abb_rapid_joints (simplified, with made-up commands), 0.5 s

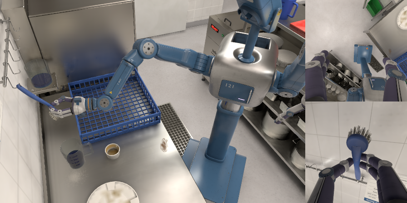R joints 135 46 75 -155 -56 36, 659 -739 416, 50 -86 1, 86 50 -12, 10, tips 0 -14 145, 12 13 146, -12 14 146. L joints 155 0 44 0 -110 90, 550 225 619, 0 0 -100, 0 -100 0, 126, tips 0 75 145, 12 -74 147, -12 -74 147. Torso joints 839. Camera 1198 -9 1218, -66 -29 -70, -40 92 0
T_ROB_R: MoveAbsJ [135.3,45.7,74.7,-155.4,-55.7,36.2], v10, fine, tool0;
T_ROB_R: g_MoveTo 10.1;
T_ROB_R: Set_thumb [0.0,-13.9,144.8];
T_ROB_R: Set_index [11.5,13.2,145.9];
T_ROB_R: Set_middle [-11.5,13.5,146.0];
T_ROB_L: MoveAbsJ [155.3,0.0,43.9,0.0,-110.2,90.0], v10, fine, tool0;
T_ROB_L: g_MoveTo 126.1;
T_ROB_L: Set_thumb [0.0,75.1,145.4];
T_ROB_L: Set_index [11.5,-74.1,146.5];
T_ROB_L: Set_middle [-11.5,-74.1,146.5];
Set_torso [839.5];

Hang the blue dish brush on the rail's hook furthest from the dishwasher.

T_ROB_R: MoveAbsJ [108.9,39.2,48.5,-157.9,-57.1,56.0], v300, fine, tool0;
T_ROB_R: g_MoveTo 0.0;
T_ROB_R: Set_thumb [0.0,5.3,135.3];
T_ROB_R: Set_index [11.5,0.3,140.8];
T_ROB_R: Set_middle [-11.5,-3.3,138.2];
T_ROB_L: MoveAbsJ [155.3,0.0,43.8,0.0,-110.3,90.0], v10, fine, tool0;
